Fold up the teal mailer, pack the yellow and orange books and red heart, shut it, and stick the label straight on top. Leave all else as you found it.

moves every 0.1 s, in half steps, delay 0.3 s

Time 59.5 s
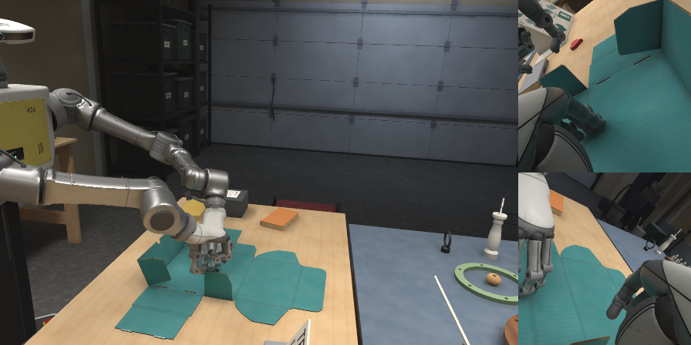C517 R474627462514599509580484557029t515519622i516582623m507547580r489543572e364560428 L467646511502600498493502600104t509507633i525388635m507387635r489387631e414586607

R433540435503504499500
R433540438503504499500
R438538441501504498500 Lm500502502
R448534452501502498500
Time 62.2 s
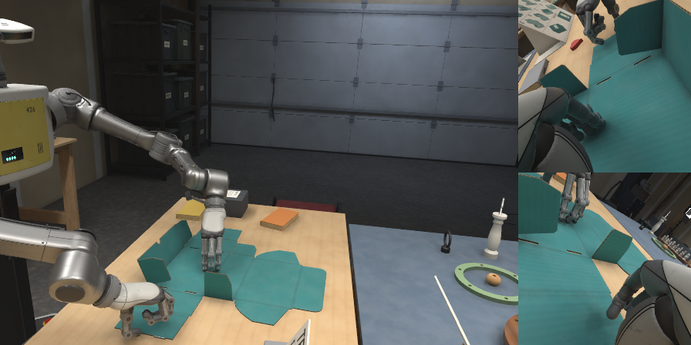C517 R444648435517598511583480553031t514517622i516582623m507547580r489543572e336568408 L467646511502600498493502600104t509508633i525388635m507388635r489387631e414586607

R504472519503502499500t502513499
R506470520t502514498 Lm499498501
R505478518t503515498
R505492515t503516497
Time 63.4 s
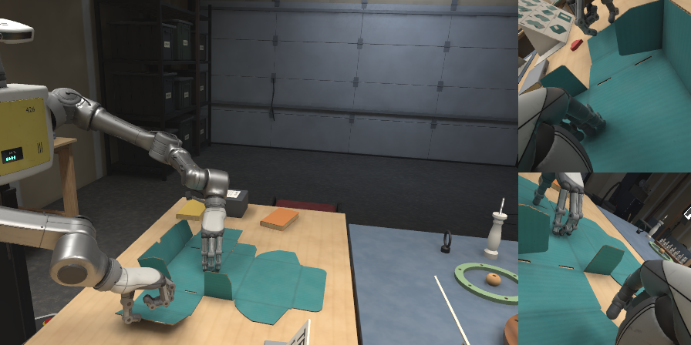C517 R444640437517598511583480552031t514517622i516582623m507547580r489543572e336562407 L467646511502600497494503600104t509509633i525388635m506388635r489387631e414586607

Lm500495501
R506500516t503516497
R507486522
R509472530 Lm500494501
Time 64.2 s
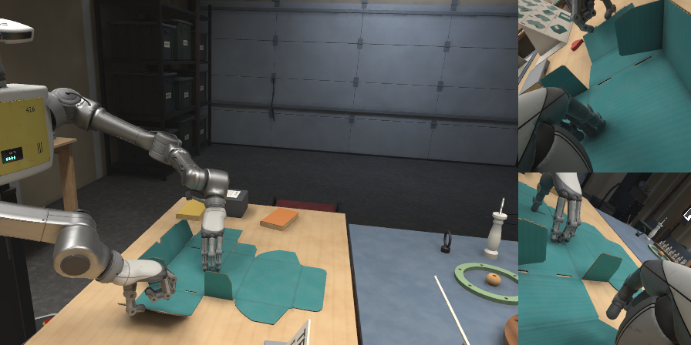C517 R445636440517598511583479552026t515522621i516582623m507547580r489543572e336560407 L467646511502600497493503600104t509508633i525388635m506388636r489387631e414586607

R489498447t500502501 Lm500494500
R487524444t499498501
R488548456t498491502
R494562477t498490502
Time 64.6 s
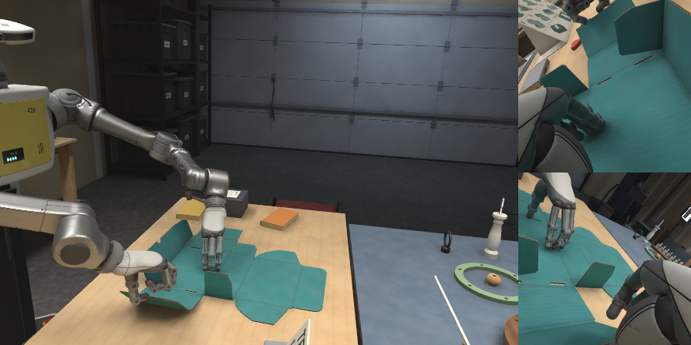C517 R445631438518598511583479552017t517531620i516582623m507547580r489543572e335557406 L467646511502600497493503600104t509508633i525388635m507388635r489387631e414586607

R502558501t498491501
R506548520e519522515 Lm500496500
R509528537
R511510543
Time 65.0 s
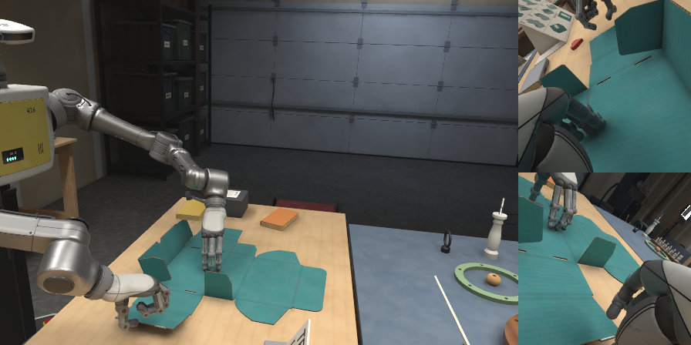C517 R443641430518598512583479552025t515523622i516582623m507547580r489543572e333564406 L467646511502600498493503600104t509508633i525388635m507386635r489387631e414586607

R513490542496500502500 Lm500497501
R514478533496500507500
R511482519
hold
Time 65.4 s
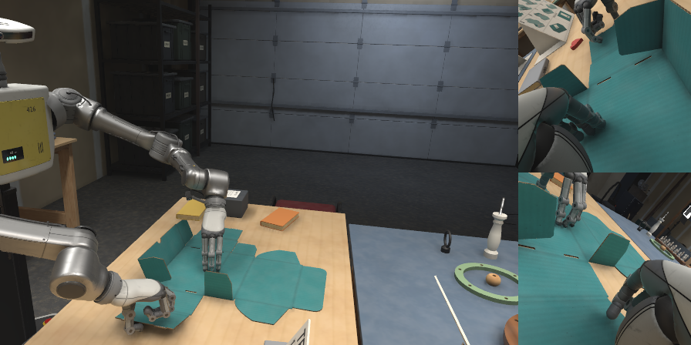C517 R445646437518598511583479552028t515520622i516582623m507547580r489543572e336566408 L467646511502600498493502600104t509508633i525388635m506386635r489387631e414586607

R499498502
hold
R499500502500498500500i500498500 Lm500497501
R498498506499488502500i501495500
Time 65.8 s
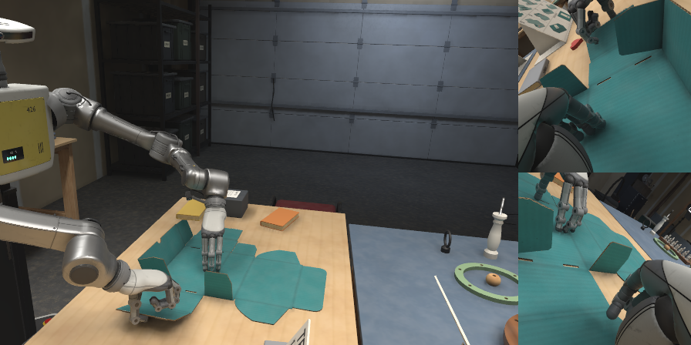C517 R446643440515598510583482552029t515519622i516582623m507547580r489543572e340563409 L467646511502600498493502600104t509509633i525388635m506387635r489387631e414586607

R496492509499474502500
R493484515500466500500i501495500 Lm500498501
R492478519500464500500i500495500
R494476520500462500500i500495500
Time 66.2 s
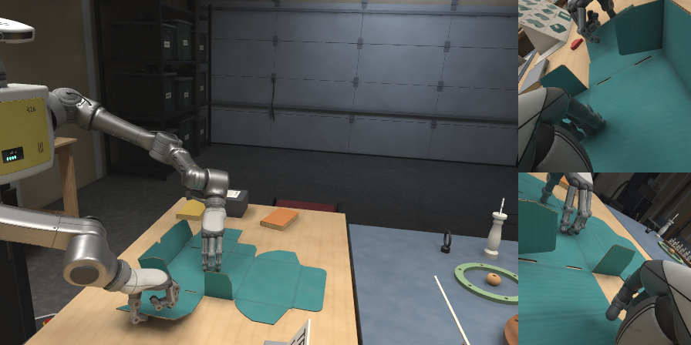C517 R446643441514599510580483557028t515519622i517579623m507547580r489543572e340564409 L467646511502600498493503600104t509509633i525388635m506387635r489387631e414586607

R496478521500462500500i500495500e530508520
R496482524502462501500i501495500e537504524
R497482522502464501500i501495500
R495492508504478501500i501495500
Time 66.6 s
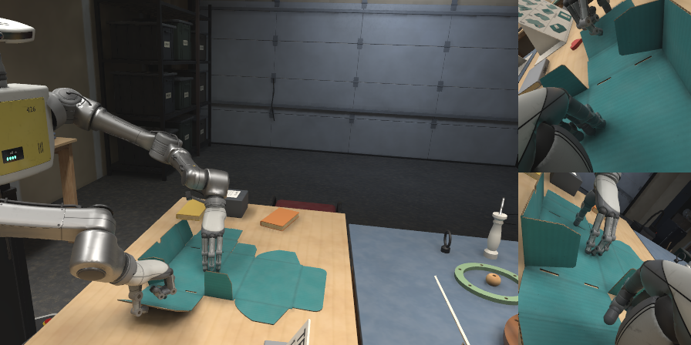C517 R444639444512598513562482577025t515519622i517573624m507547580r489543572e342568411 L467646511502600498493503600104t509509633i525388635m506387635r489387631e414586607

R492502490507492497500t500501500i500495500
R493506488i500495500
R496502495503500499500i500495500 Lm500499502
Ri501495500
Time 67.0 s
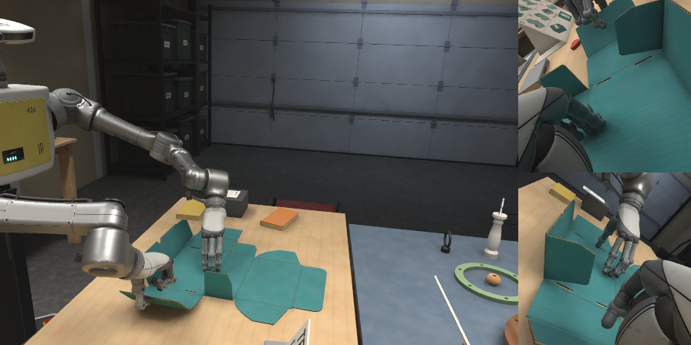C517 R443636447509598518545480587022t514519622i519567624m507547580r489543572e347569414 L467646511502600498493503600104t509509633i525388635m506387635r489387631e414586607

Ri501495500
Ri501495500
Ri500495500 Lm500499501
Rt500504500i500497499
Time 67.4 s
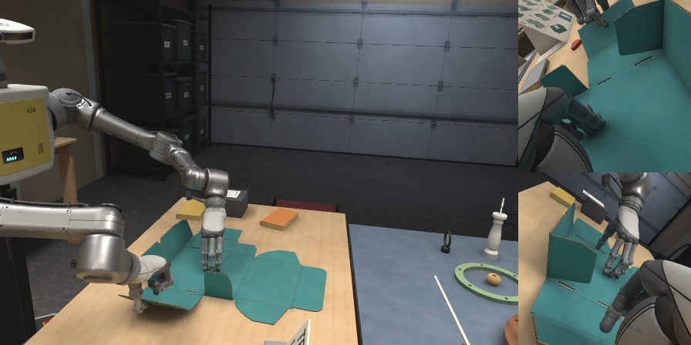C517 R442637446510597520544478587019t514519622i519562624m507547580r489543572e346570414 L467646511502600497493503600104t509509633i525388635m506387636r489387631e414586607

Rt501514498i502490494m500500498r500500497
Rt502525494i504481486m500500496
R501496503t503531489i506477481r500500497
R503484509493500503500t501523492i503485488m500500497r500500497
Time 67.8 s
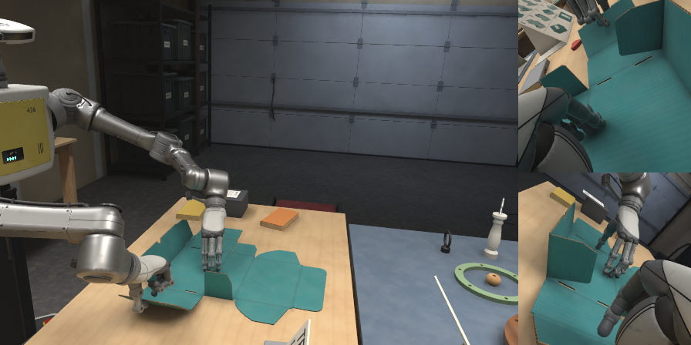C517 R442637446510597520544478587016t515520622i520557624m507547580r489543572e346570414 L467646511502600497493503600104t509509633i525388635m506387635r489387631e414586607

R505468515486500507500t503528490i505479485m500500497r500500497
R506456523482500510500t503527490m500500497r500500497
R508452532479502510500t502527489i505478483m500500497r500501497
R510450540475502513500t502527488i505477481m500500497r500501497
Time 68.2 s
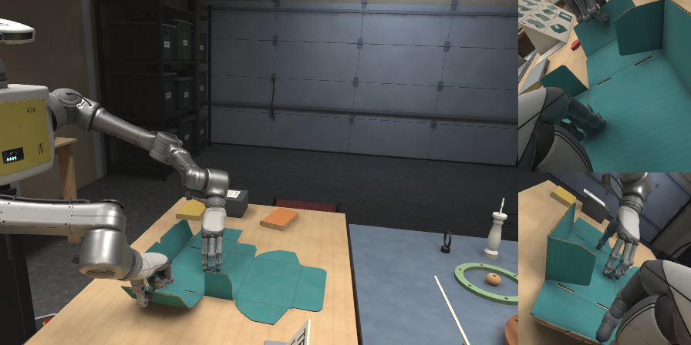C517 R443635447509598517544481588000t517532621i521549618m507547576r489543567e346569414 L467646511502600497493503600104t509509633i525388635m506387635r489387631e414586607

R513452546474500514500t503527488i506477480m500500497r500501497
R514454552472500513500t503527488m500500497r500501497e548440533 Lm500500501
R514460552474500511500t502527488i506477479m500501497
R509472534483500508500t502526488r500501498
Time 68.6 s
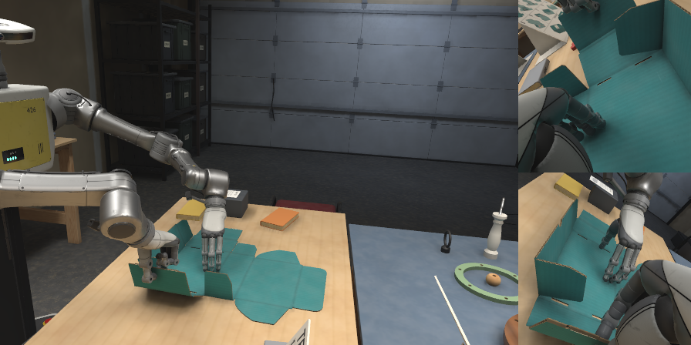C517 R444625454501600502545498589000t517533622i521548620m507547572r489544564e350559415 L467646511502600497493503600104t509508633i525388635m506387635r489387631e414586607

Rt502526488m500501498r500501499 Lm501500501
Rt502526488i506476478m500501499r500501499
Rt502526488 Lm501501501
R498494496500502500500t501520492i504481484 L495520504
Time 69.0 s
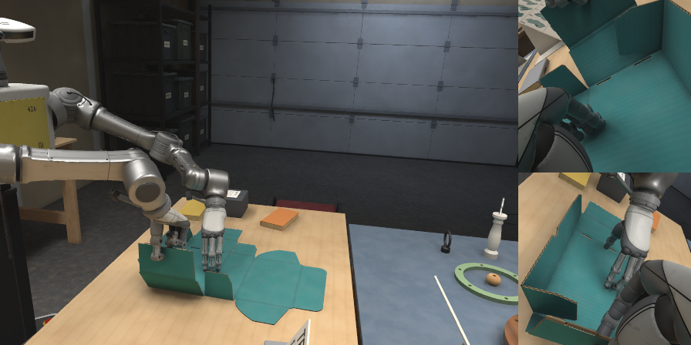C517 R446620462494599488545514588000t517534622i521548621m507548569r489546561e358550421 L467646511501600498493503600104t509508633i525388635m506386635r489387631e414586606

R493498481510502495500t500507498i501493495 L494502506
R491504463522500488500t500499500i500501500m500499500 L493484507505500503500
R487508454529500485500 L487468516502494501500m501503501
R483508453530500486500t500499500 L478454531498486499500t500502500m500502500
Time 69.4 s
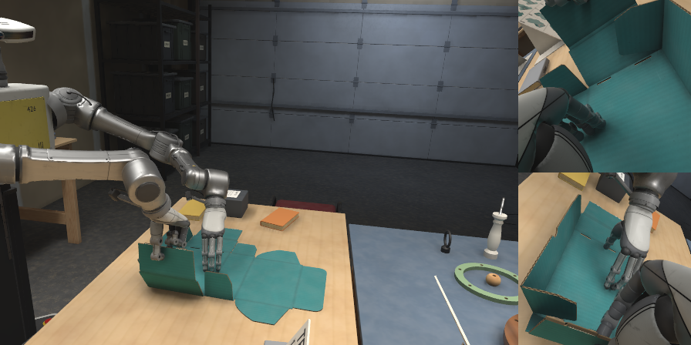C517 R446619462494599489545512588000t517534622i521548621m507549568r489546560e358550421 L467646511501600498493502600104t509508633i525388635m506386635r489387631e414586607

R482508458529500485500i500501501 L466442552496478499500t499503500
R486508460529500485500t499497499i499503501 L461434568491472499500t499503500
R488506456529500485500t499493499i498510502m500500502r500498503 L455436576491468499500
R488502456525502487500t498489499i497517501m500499504r500497506 L450440580491466499500
